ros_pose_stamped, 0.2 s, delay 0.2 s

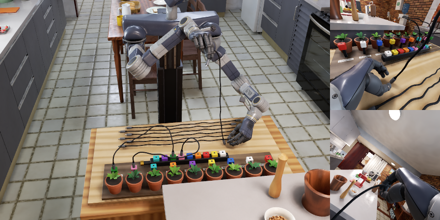R 595 93 537, 75 13 -64, 64 11 76, 0, tips 16 37 124, 23 50 125, 6 53 126, -10 41 60, -22 40 54. L 553 235 53, -8 -68 -73, -99 14 -3, 23, tips 15 -28 125, 24 -66 125, 6 -66 125, -10 -41 60, -22 -40 55. Base. Camera 1816 -194 1125, -82 7 -56, 9 100 -2
right_pose: {position: {x: 0.5953, y: 0.0931, z: 0.5372}, orientation: {x: 0.584, y: 0.694, z: 0.323, w: 0.271}}
right_gripper: {position: 0.0000}
right_thumb: {thumb_x: 0.0160, thumb_y: 0.0369, thumb_z: 0.1243}
right_index: {index_x: 0.0230, index_y: 0.0502, index_z: 0.1251}
right_middle: {middle_x: 0.0061, middle_y: 0.0534, middle_z: 0.1256}
right_ring: {ring_x: -0.0097, ring_y: 0.0410, ring_z: 0.0599}
right_little: {little_x: -0.0215, little_y: 0.0403, little_z: 0.0541}
left_pose: {position: {x: 0.5529, y: 0.2354, z: 0.0530}, orientation: {x: 0.605, y: -0.707, z: 0.251, w: 0.268}}
left_gripper: {position: 0.0228}
left_thumb: {thumb_x: 0.0149, thumb_y: -0.0282, thumb_z: 0.1246}
left_index: {index_x: 0.0236, index_y: -0.0660, index_z: 0.1255}
left_middle: {middle_x: 0.0062, middle_y: -0.0661, middle_z: 0.1252}
left_ring: {ring_x: -0.0098, ring_y: -0.0411, ring_z: 0.0603}
left_little: {little_x: -0.0215, little_y: -0.0398, little_z: 0.0546}
base: {forward: 0.0000, left: 0.0000, turn_left: 0.000}

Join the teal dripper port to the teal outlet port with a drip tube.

right_pose: {position: {x: 0.5951, y: 0.0930, z: 0.5372}, orientation: {x: 0.584, y: 0.694, z: 0.323, w: 0.270}}
right_thumb: {thumb_x: 0.0159, thumb_y: 0.0408, thumb_z: 0.1229}
right_index: {index_x: 0.0229, index_y: 0.0501, index_z: 0.1245}
right_middle: {middle_x: 0.0059, middle_y: 0.0492, middle_z: 0.1238}
right_ring: {ring_x: -0.0098, ring_y: 0.0411, ring_z: 0.0598}
right_little: {little_x: -0.0211, little_y: 0.0399, little_z: 0.0540}
left_pose: {position: {x: 0.5539, y: 0.2381, z: 0.0600}, orientation: {x: 0.602, y: -0.762, z: 0.169, w: 0.167}}
left_gripper: {position: 0.0257}
left_thumb: {thumb_x: 0.0149, thumb_y: -0.0264, thumb_z: 0.1248}
left_index: {index_x: 0.0236, index_y: -0.0674, index_z: 0.1256}
left_middle: {middle_x: 0.0062, middle_y: -0.0665, middle_z: 0.1252}
left_ring: {ring_x: -0.0098, ring_y: -0.0408, ring_z: 0.0648}
left_little: {little_x: -0.0209, little_y: -0.0395, little_z: 0.0577}
